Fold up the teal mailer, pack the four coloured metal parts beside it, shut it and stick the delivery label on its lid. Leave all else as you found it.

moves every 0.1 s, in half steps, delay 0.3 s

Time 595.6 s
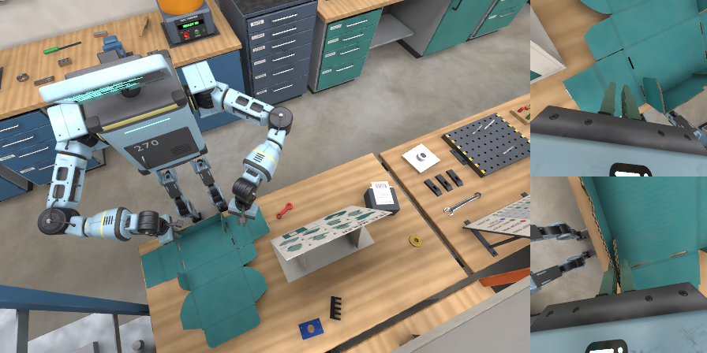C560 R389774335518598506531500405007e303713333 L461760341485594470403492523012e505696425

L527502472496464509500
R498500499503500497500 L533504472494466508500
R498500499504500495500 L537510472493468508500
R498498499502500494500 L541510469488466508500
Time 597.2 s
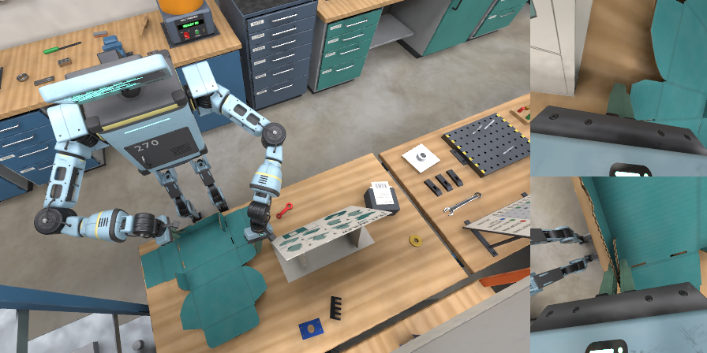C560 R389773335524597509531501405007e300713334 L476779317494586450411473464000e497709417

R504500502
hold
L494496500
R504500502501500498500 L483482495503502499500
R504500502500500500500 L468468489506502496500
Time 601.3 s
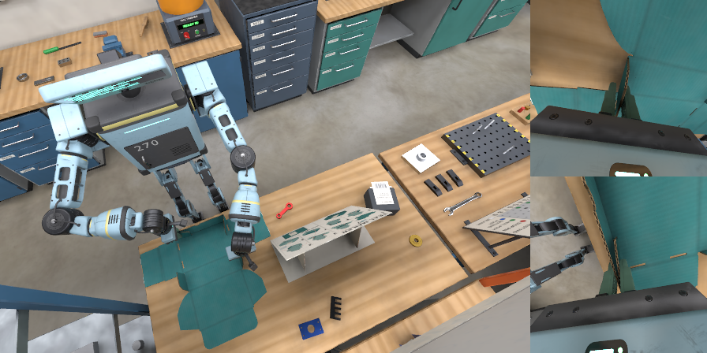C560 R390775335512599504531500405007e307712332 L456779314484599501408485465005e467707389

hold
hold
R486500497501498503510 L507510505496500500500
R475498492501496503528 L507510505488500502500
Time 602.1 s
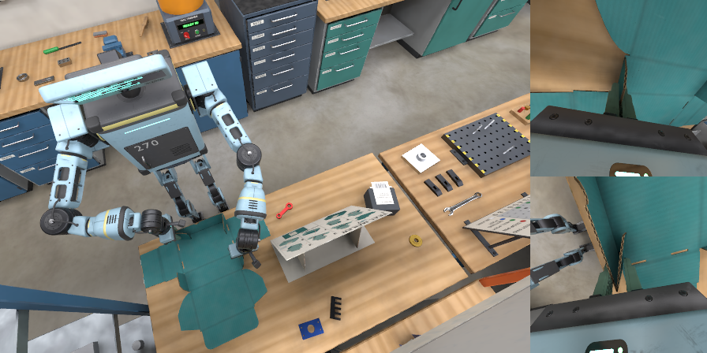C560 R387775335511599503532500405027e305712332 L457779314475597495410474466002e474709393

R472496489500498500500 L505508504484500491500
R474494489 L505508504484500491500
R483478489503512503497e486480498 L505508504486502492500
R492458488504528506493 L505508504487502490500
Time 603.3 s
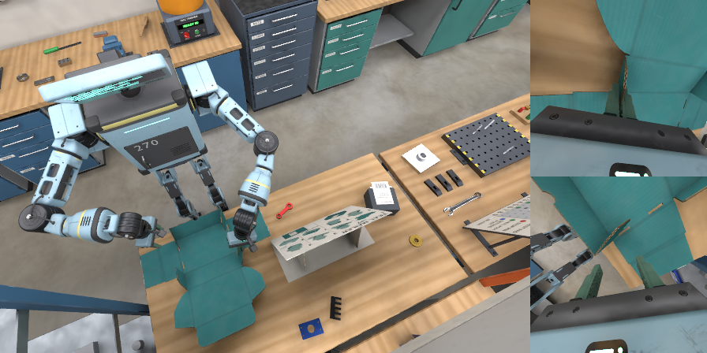C560 R376758328507600506498506400060e296703332 L456777316481592465408471475002e490710408

R524500462505534509500 L505508504487500490500
R525502460505534509500 L503508503486500492500
R525502460504534506500 L503508503486500492500
R523502460504534506500 L503508503486500492500
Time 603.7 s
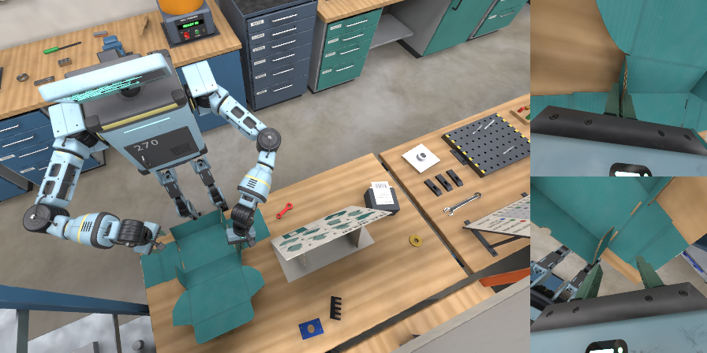C560 R379755321504600509471510405057e302702330 L456777317485589456406473478002e493710411

R522500462505534509500 L503510503487500490500
R524500462505534509500e546490497 L503510503489500491500
R524502462505534509500e548488500 L502510505488502493500
R525502460505534509500 L502510505486502492500
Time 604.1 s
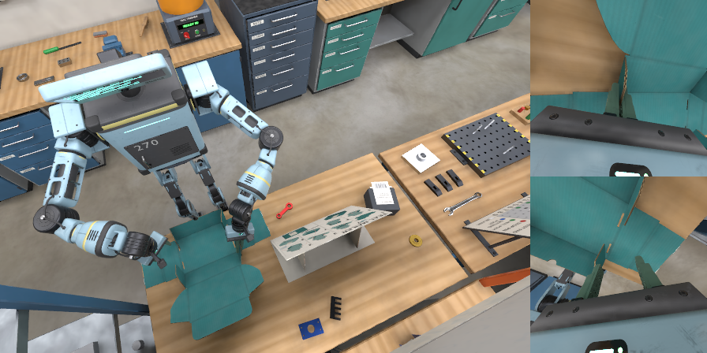C560 R384755312501599513447511416057e311702330 L456776318488584447406474480002e495711415

R525500460503534508500 L502510505488500493500
R525502460503534508497 L502510505488500493500
R525502460503534508500 L500510504488500493500
R523506466503532508492 L500510504490500494500
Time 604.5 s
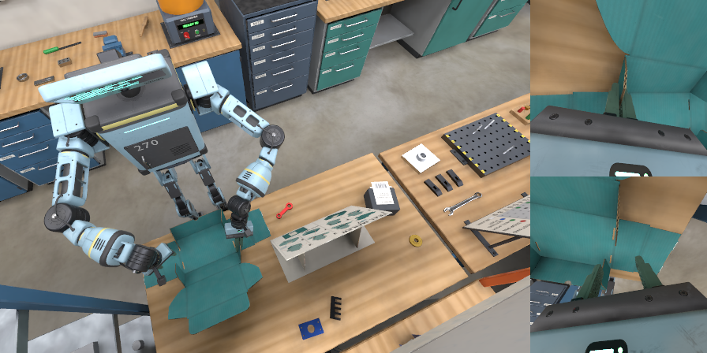C560 R389755304498598517426511434057e322700330 L456776319491579439404476483002e496713418

R513528484502520505500
R503552503502506501489 L502510501500500496500
R498562510
R498556510499498497483
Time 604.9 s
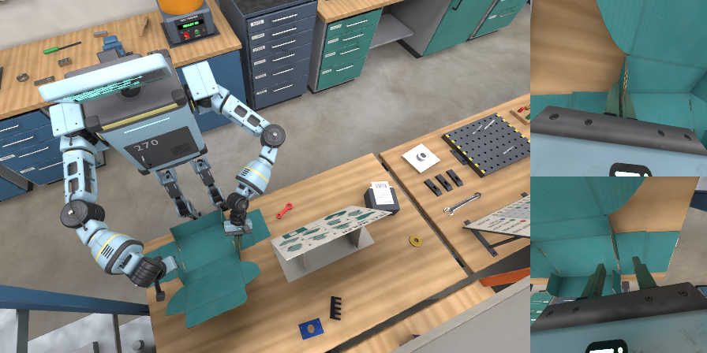C560 R394756296498598521411508455046e336699332 L455776319494573432404478485002e497716422

R500546511500496496500
R497536507502496496479
R497520503502494494500
R498508499502494494500
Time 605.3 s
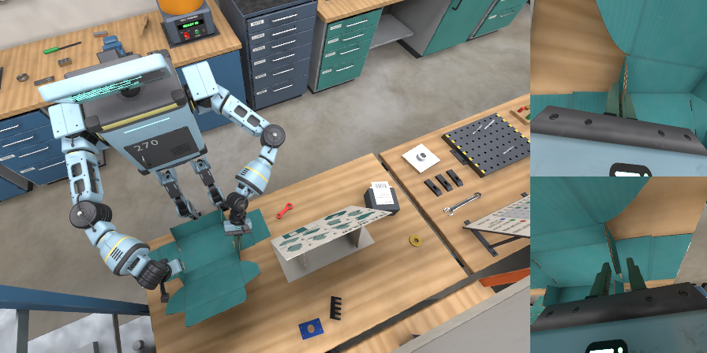C560 R394767297498598522410508457021e337705334 L455776319495572431404479484002e497716422

hold
L504510502501500498500
hold
hold
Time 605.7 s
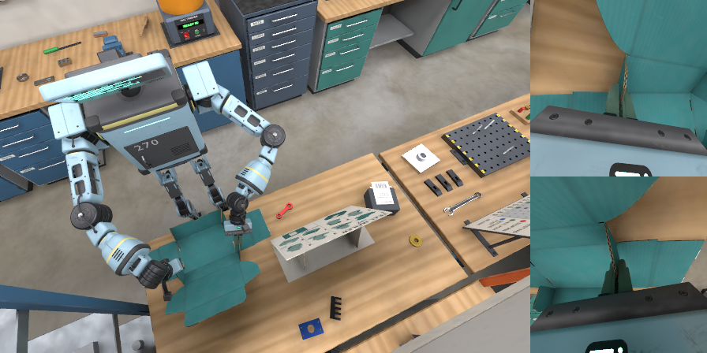C560 R394772298501597523413512453002e335708334 L455776319495572431404478485002e497716422

hold
L501502498500500500500
hold
hold
hold
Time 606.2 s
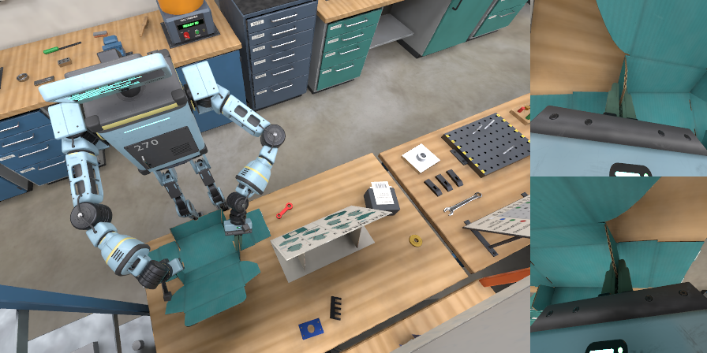C560 R394772298501597523413513452002e335708334 L455776319494572431404478485002e497716422

L501500498500500500500
hold
hold
hold
L500500500500500500513
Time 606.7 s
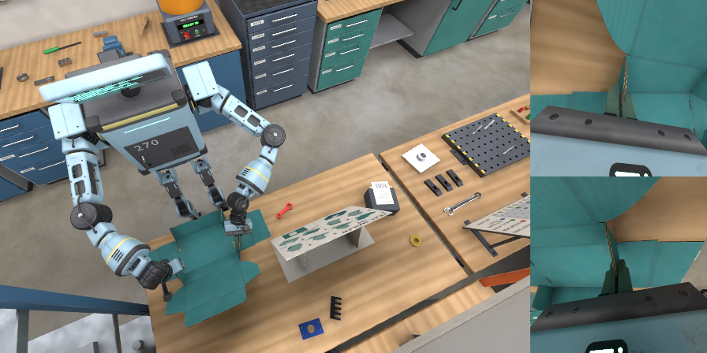C560 R394772298501597524413513453002e335708334 L455776319494572431404478485002e497716422

hold
L500502500
hold
L500500500500500500515
hold
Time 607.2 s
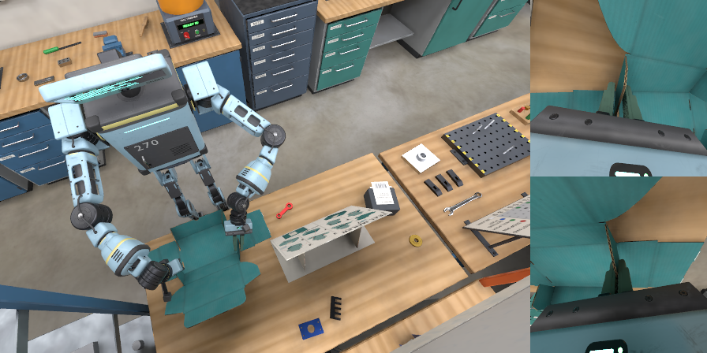C560 R394771298501597524413513453002e335708334 L455776319494572431404477485015e497716422

hold
hold
R498508499496500498500 L500498504501500498511
R497510503484500496500 L503480525500500496500
R495510507473502491500 L503464545500498496510
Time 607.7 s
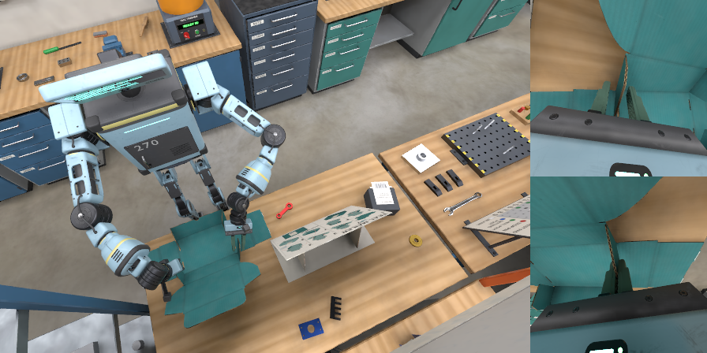C560 R394771298501597524413513453002e335708334 L455776319494572431404478485030e497716422

R492512510470502488500 L497464549503498499500
R493512512470500488500 L490474546505496498507
R495510513470500488500 L483490543512492492500
R495510513472500489500 L477506540519486491506
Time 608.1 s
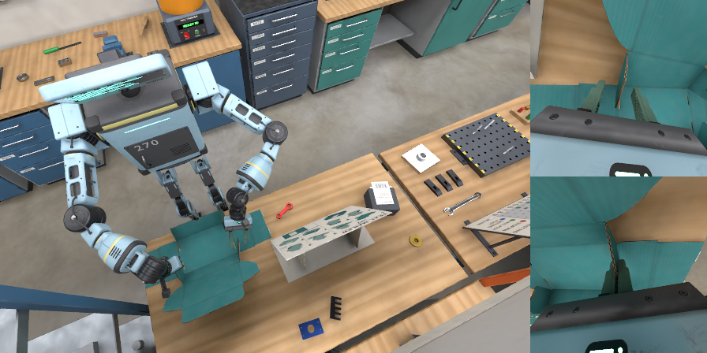C560 R394772299505599514413511452002e327709333 L456771325496572431403480485051e500714426

R495510511472500489500 L474514537520484489500e485500468
R495510511472500489500 L472518536521484487506
R495510511472500489500 L472518536521486487500
R498508510474500489500e471506503 L473516534519486491500
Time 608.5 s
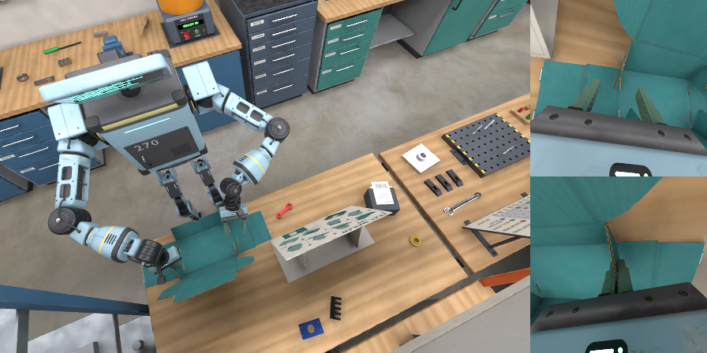C560 R392774302513599492414508450002e313711332 L453768334503578437404486477064e501713427

R500506506483500493500 L483510521511492494500
L495504507
hold
hold
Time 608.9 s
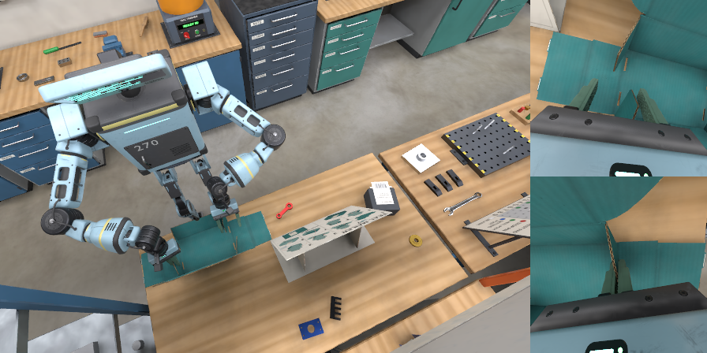C560 R391776304521594472414504449002e306712333 L447772342517585450406498465070e496715420

hold
L501504498
L506518496
L509534493500502500500
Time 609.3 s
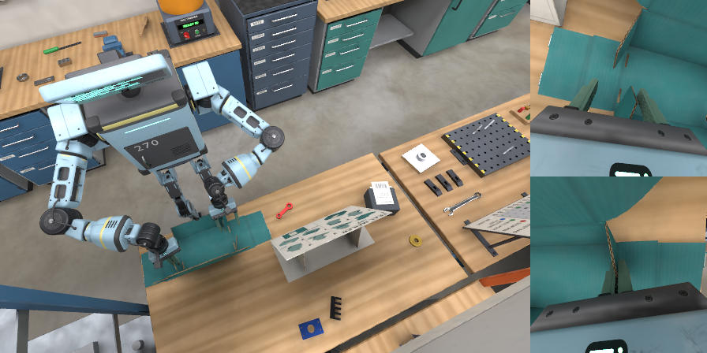C560 R392776304522593470414503449002e305713333 L446772343518586452407500464070e496715419

L509536493
L507530494500502500500
L505520489500502500500
L507514483
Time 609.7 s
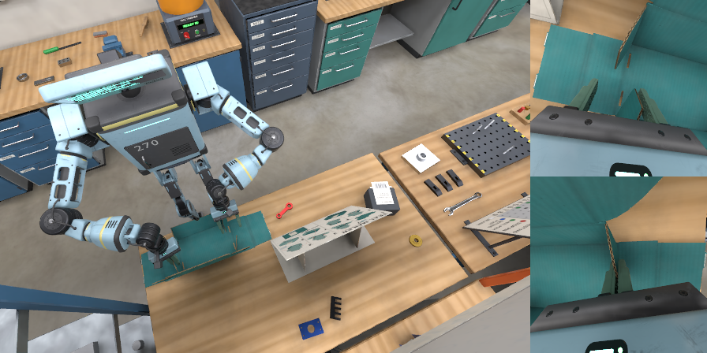C560 R392776304521593470414503449002e305713333 L448777342518586452406500465070e495717419

L508510480
R500502500497500497500 L510512476
R499506502489500495500 L511514474e493498486
R498508504480500492500 L510514476
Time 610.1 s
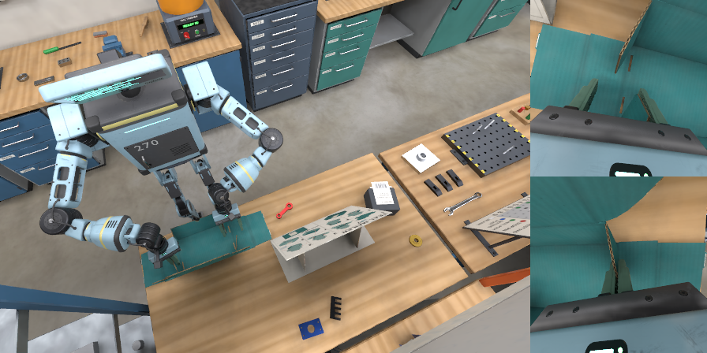C560 R392776304522593469414503449002e305712333 L449780339517586452406500466070e494718419

R498510506476500490500 L511516479
R498508506476500490500 L508516480
R498504504486500492500 L507514488
hold
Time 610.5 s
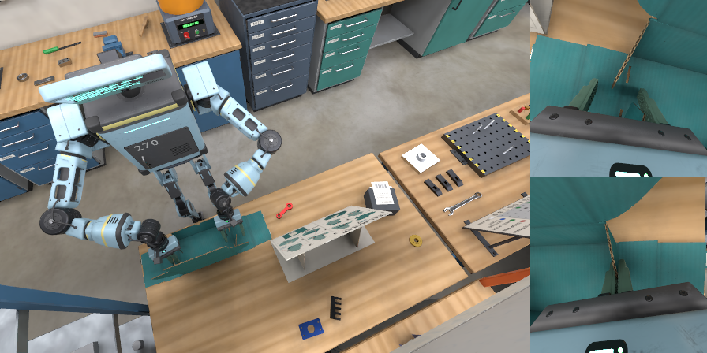C560 R391777305525588460414501449002e303714333 L451781333517586452406500466070e493717416

hold
L503508499499500497482
hold
hold
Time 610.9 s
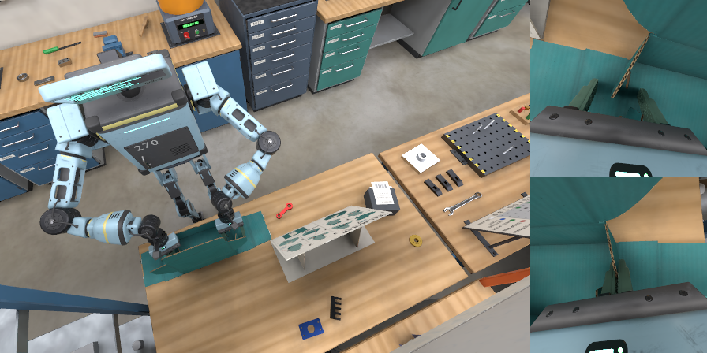C560 R391778306528584453414499449002e301717335 L452782331517586452406499466070e492718415

hold
hold
L504508502499498497483
hold
R503500499 L501510503
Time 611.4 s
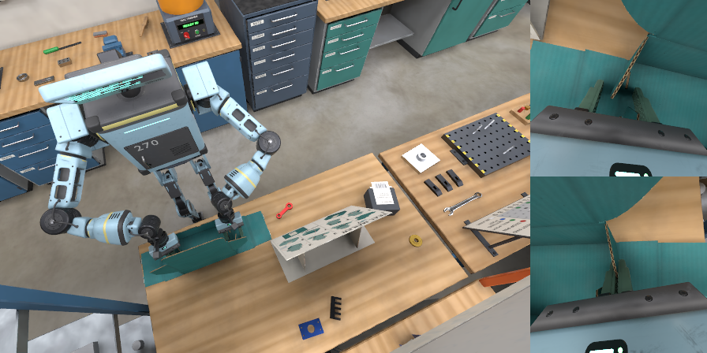C560 R391778306527584453414499449002e301717335 L452782331517586452406500467052e492718415

hold
L497508501498500499482
L494508500
L494510500499500497490
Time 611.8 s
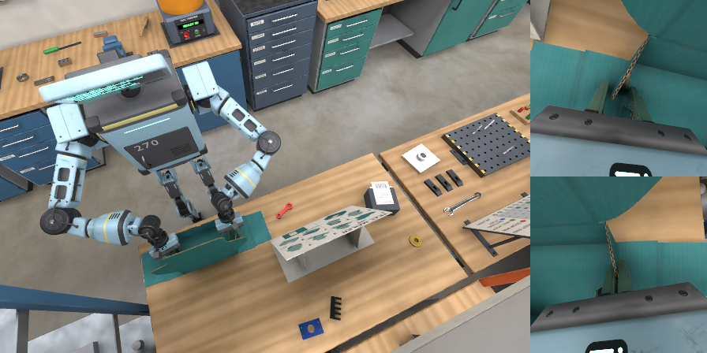C560 R391778306528584453414499449002e301717335 L452782331517586452406500466035e492718415

L490510498499500497491
L492510499499500497488
hold
L504510502
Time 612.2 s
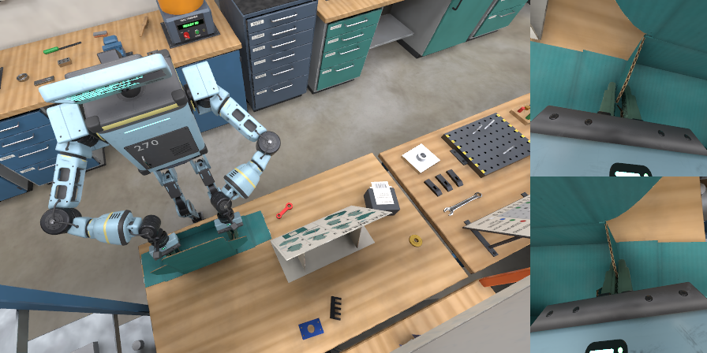C560 R391778306527584453414499449002e301717335 L451782331517586452406499466012e492718415

hold
hold
R501500498498500499517
hold
hold
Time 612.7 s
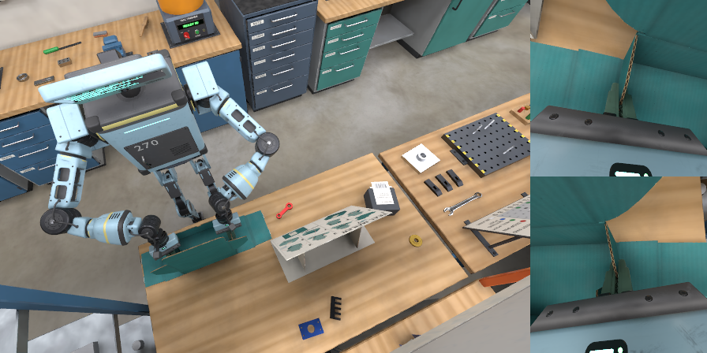C560 R391778306528584453414500448002e301717335 L449782330517586452406500467002e491718414

R500500500499500497500
R499494502499500497511
R498484504
R498466506
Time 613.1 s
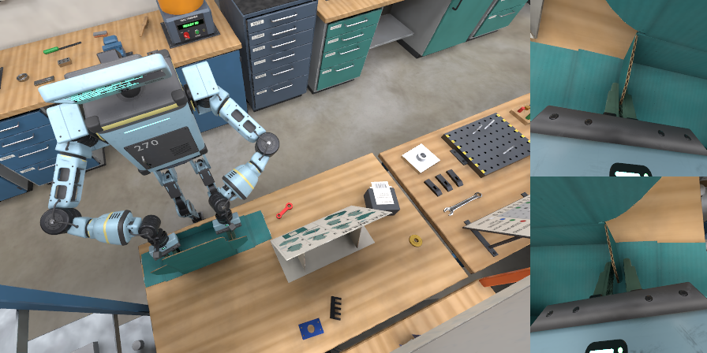C560 R391778305528584453414499448019e301717335 L449782330517586452406500467002e491718414

R494448508e492472493
R493438512e491466490
R493436512e490466492
R473450524502504501512 L503508503497498501500
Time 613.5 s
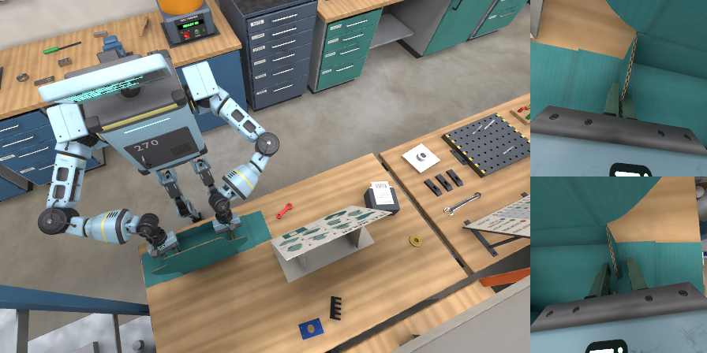C560 R391774306529583452414500448030e299716334 L449782330517586452406500466002e491718414

R441468538503510497500 L503508508497496503500
R416488552504514495523 L502508512496496505500
R406494554505516493500 L498508514495496507500
R408500551503516493509 L497508512495496507500
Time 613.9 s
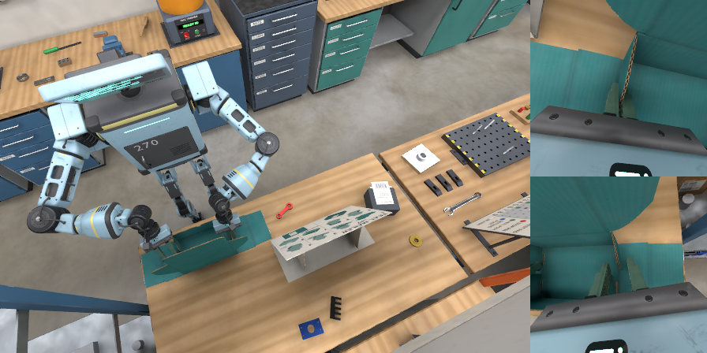C560 R387761310528583452414500449030e295709333 L449782330517586452406499466002e491718414

R411510543500512494500e412492540 L498506510495498507500
R413524533499508493506e410490550 L500506506494498508500
R415536522496504490500e408492562 L500506504494498510500
R428548512488502487500e417496565 L500506504494500508500
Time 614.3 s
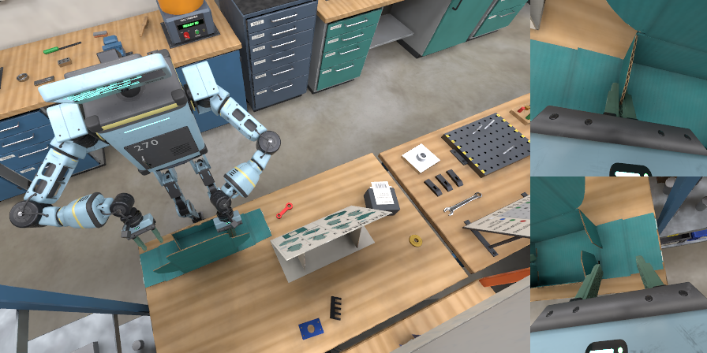C560 R368759322527583451409506459062e277709340 L449782332514586451407495463002e492719416

R447556502483498484500 L499506502495500507500
R468556489479494483500
R490554477479494483500
R506542466482496486503
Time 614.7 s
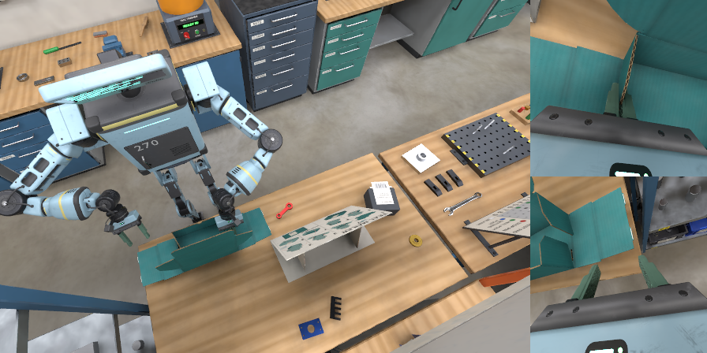C560 R350767327531578446408511463068e258707352 L449782333509585449408487463002e494720419

R514530460
R518520456
R522512453
R513504462498502506500 L500508500500500496500
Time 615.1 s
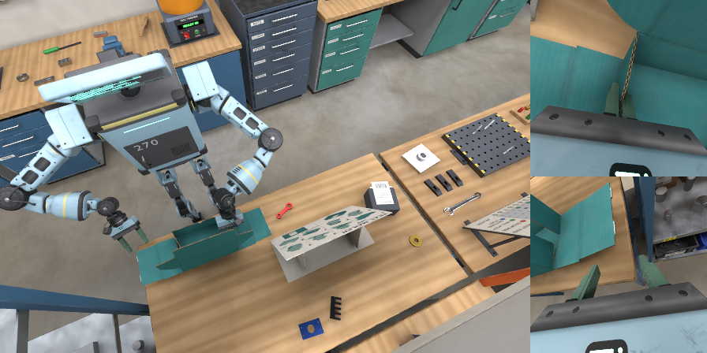C560 R346778322542565437411516457071e253711359 L449782333508585448408486463002e494719420

R504496480493506512500 L500510500503500488500
R498492495491508518500e521506481 L497512501506502481500
R499490497491510518500 L497512501507502477500
R499492497492508514500 L497514501505502483500
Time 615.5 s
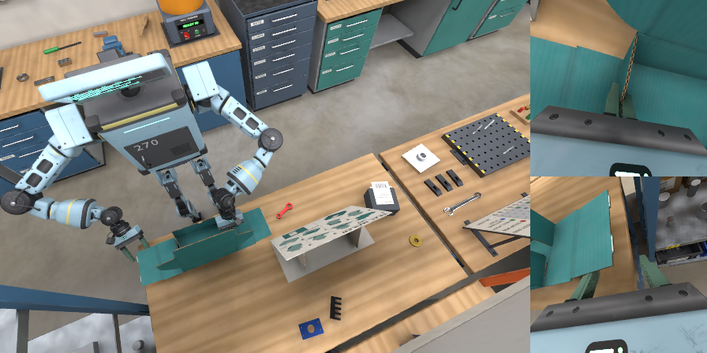C560 R350780313542564436411515457071e258714355 L450782333509585449408487462002e494719419

L497514501502502490500
hold
hold
R509474499502500501500
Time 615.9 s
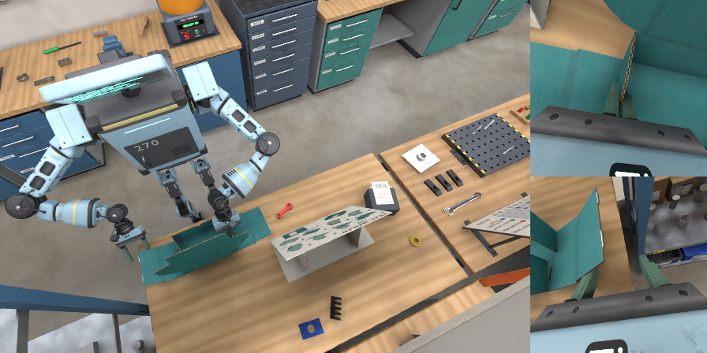C560 R349779313529564429407501462071e262716352 L449782333519586453408500462002e491720415

R518450503504500502500
R524442505506500500500
R528444505506500500500
R536448506506500500500 L502516505
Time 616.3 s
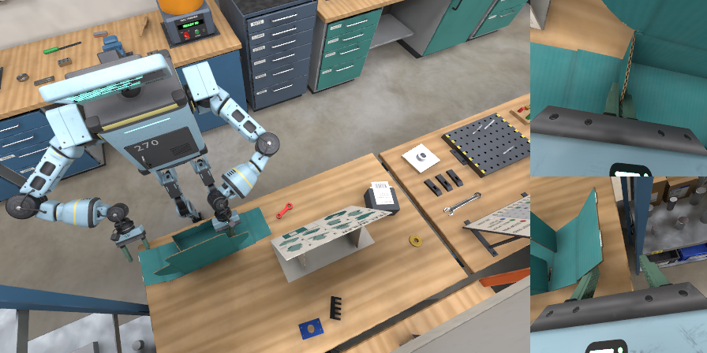C560 R350777313528565429407499462071e262715351 L449782333519586453408500462002e491720414

R543454511506500502500e538490470
R545462512507500503500
R549464512509500504500
R552474510509500504500
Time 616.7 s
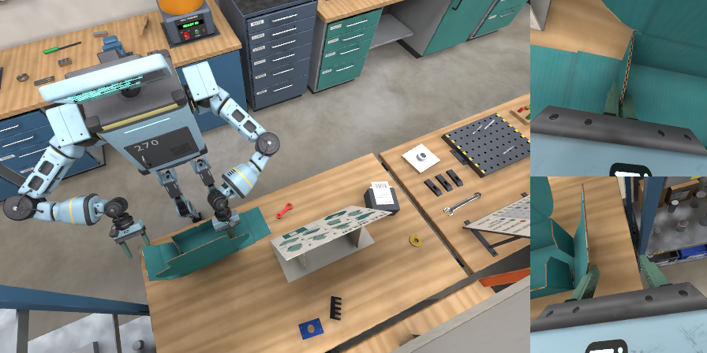C560 R356765314528568432407500462071e266712347 L449782333520586453408500461003e490720414

R557480508509502504500
R561486510512502503500 L500516504
R562488508511502505500e570498472
R562496502510502508500e578496474
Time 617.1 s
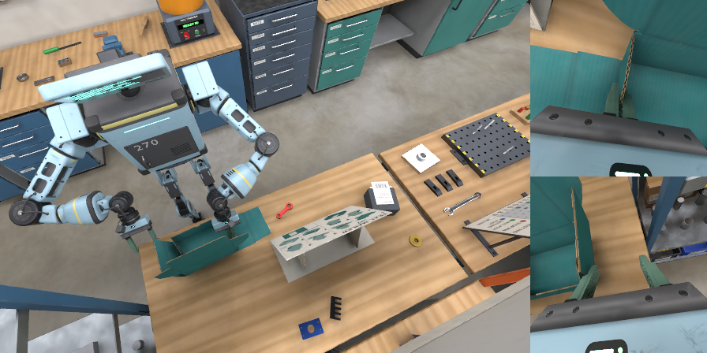C560 R366757317526573436408499462071e276711341 L449782333521586453408501461002e490720414

R565502499508500512500
R567514495509500515500
R558524489508502518500
R546534482507502520500
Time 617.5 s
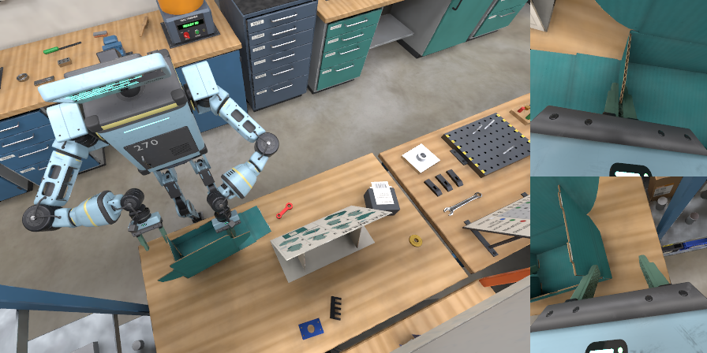C560 R378755319521578441407497463070e292712335 L450782333522585453408501460003e490719414

R535542478504502521500
R520550473500502522500
R508554471495502522500
R488556471493502521500e526510504
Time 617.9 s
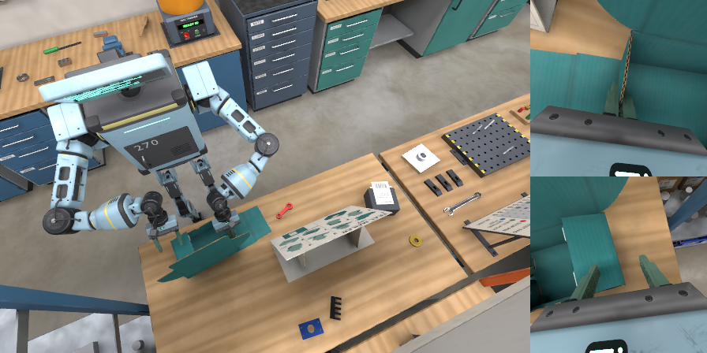C560 R390759317510584446408486462071e310713333 L450782333523585453408502460003e490720414

R476552473493500517489e507508503
R483538484500500500500
R495524496509502482482
R503518499513502473500
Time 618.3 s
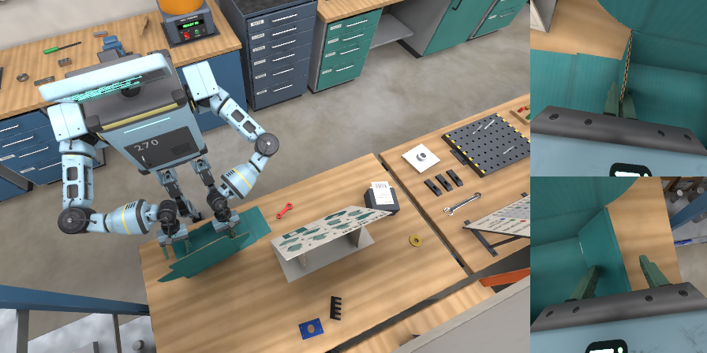C560 R392770312496583445411471464071e319715334 L450782333523585453408502460003e490720414

R504516500513500473490
R506516502515500474500
R506514502514502476484
R504508502509500484500
